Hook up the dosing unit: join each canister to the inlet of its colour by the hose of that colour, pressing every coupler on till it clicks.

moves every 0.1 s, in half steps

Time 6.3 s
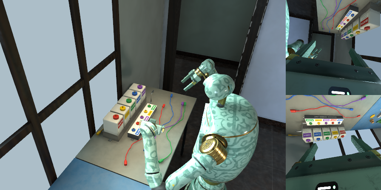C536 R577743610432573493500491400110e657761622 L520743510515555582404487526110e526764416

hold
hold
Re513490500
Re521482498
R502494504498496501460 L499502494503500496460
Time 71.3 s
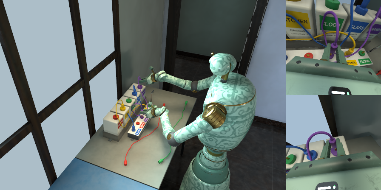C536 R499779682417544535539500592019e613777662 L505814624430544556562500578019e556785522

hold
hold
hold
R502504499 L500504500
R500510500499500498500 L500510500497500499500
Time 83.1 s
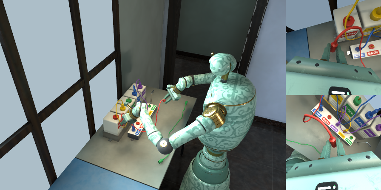C536 R544778607440580507461463584019e604764665 L471785560443578526567526569019e537759484

R410532428470526534500 L491458552532486517500
R402540448471526536500 L489460551533484516500
R398546470470526536500 L485464553533484516500
R395550490470528536500 L485470553534486518500
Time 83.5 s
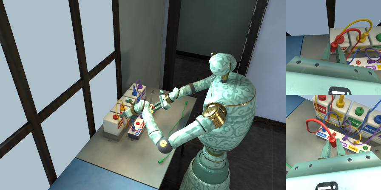C536 R523787598424565505487477596019e603775652 L468777571431562536556515582019e537763489

R395552508470528536500 L482480552533486516500
R401554518471528536500e501514481 L478490548531486515500
R415558522476522531500e498510479 L474502541525488514500
R430564521481516524500e496510475 L471510536519492510500
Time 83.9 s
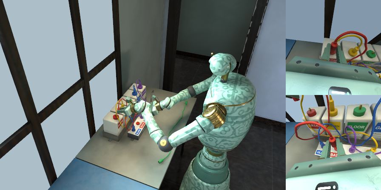C536 R502799601412547510509496600019e603779647 L463776581421546541547502588019e539769496

R449568515490510515500e495508473 L470514525510496506500
R466566509495506507500e494506476 L471516518504498503500
R480552504 L477512512
R490536503500500500500 L486508507
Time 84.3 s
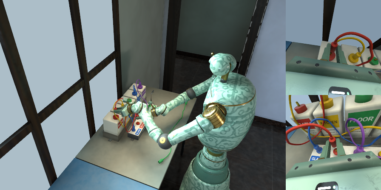C536 R495811603411543511513500599019e602780641 L457779585420544541546500589019e539769502

R497518499 L495502503
L500500500
hold
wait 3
R503504501499500498500 L502506499
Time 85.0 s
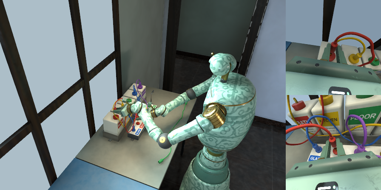C536 R495813603411544511512500599019e602780641 L457779585420544541546500589019e539769503

R504512503 L502512499499500498500
R505518502498500496500 L502520499
R507522501 L502524499497500499500
R504522500501500497500 L502524499
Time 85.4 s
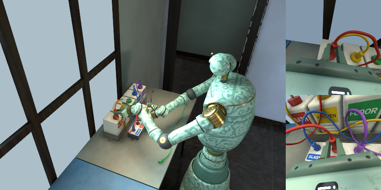C536 R496817603412546511512501599019e602781640 L457784585421545541546501589019e540770503

R503520501 L500520500499500498500
R502514499 L500514500
R502510499 L502510499
R500508500 L500508500
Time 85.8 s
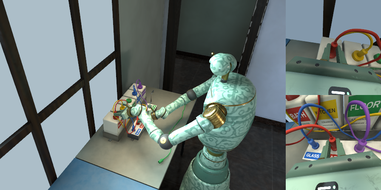C536 R496819603412545511512500599019e603782639 L457787585421545541546501589019e540771503

R500506500499500498500
hold
hold
R500514500 L500518500
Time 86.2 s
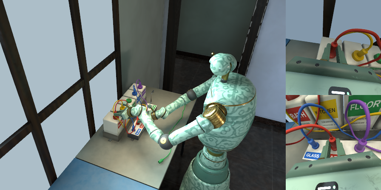C536 R496820603412545511512501599019e603782639 L457787585420545541546501589019e541771503

R500524500 L500530500e504504498
R499530503 L500536500e504506498
R499534503 L500544500e504508500
R499540503 L498550501
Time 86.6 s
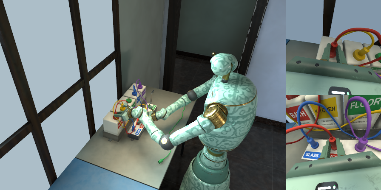C536 R496821603410543511512501599019e603782638 L458789585419542541546501589019e541772503

R499542503 L498550501
R499540503 L498548501
R499536503
hold
hold
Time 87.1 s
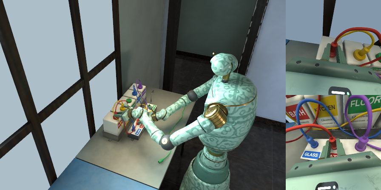C536 R496822603410542511512500599019e603783637 L458789585419541541546501589019e542773503

hold
R499524503 L500532500
R499512503 L500516500
R498502501 L500506500
R498496501e492488506 L500498500
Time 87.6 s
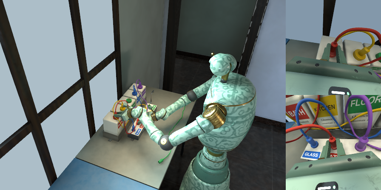C536 R496822603411545511512500599019e603783638 L457789585420544541546501589019e541772502

L500496500
hold
hold
R500496500500500500520 L502496499500500500519
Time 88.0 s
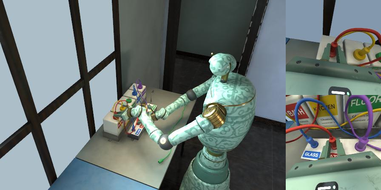C536 R496822603412546511512501599019e603782639 L457789585421546541546501589019e541771503

hold
hold
R500500500
R504498500 L502500499
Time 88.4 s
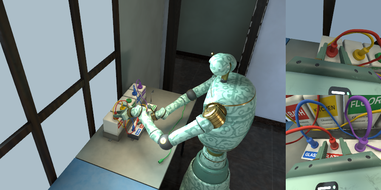C536 R496821603412546511512501599039e602782639 L457788585421546541546501589038e541771503

R511494499 L508496498
R521482498 L519488492
R536468495 L530478484
R553450493502498499500 L541462479497500499500
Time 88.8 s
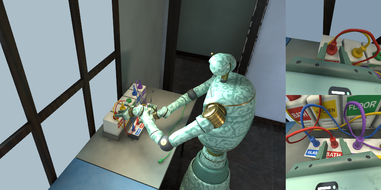C536 R501817602412546510512501599039e606783642 L461786583421546541546501589038e541772500

R562430492502496495500e529504537 L552448475491504496500
R566414492502492490500e521494541 L558432474485508492500
R569406493502488483500e512486539 L561420474478510489500
R571404494504482478500e501480536 L560420473472512485500
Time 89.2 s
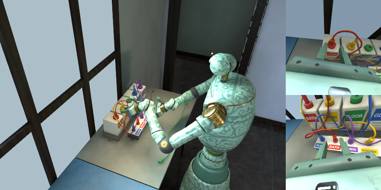C536 R515800601415553506506499600039e611782650 L473772578425554539550507586038e540768494

R572402496506478472500e489474531 L560424468467514484500
R575404497506474469500e480466526 L562438463464518478500e466436495
R581408500506470465500e473454530 L563452456460522476500
R588414508507466462500e468438542 L562468447457524475500
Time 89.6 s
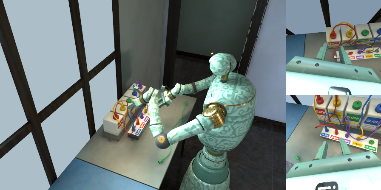C536 R532780601429570494486495599039e607775657 L486758570439573532563520575038e533756492

R594424520511462460500e474416561 L563482440456526473500
R599444534512460462500 L561500436458528472500
R603470550512460462500 L562518433461530473500
R599500563514462466500e552448572 L562538429463532472500
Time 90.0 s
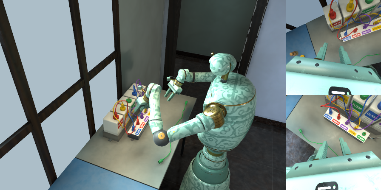C536 R553768608453587484457494590039e607758672 L499758556459590518581527553038e531743484

R591528574514462467500e570478560 L558552431464534474500
R581552580518464470500e580498548 L555564433466536475500
R572566584520466474500e585510537 L552574436467540477500
R565576585521468475500e586516525 L552582441469542480500
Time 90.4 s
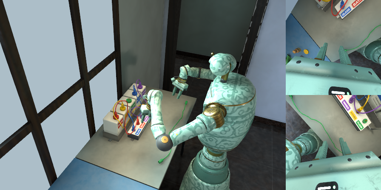C536 R570778625476596486434494575039e624757683 L511771542478598502595521522038e535743474

R561582585525470478500e582520518 L551586446471544484500
R556582586526472482500e578520511 L549590451473546487500e527534470
R555584586527474483500e575520505 L548594454475546491500
R554584589530476484500e574520499 L550596462478548496500
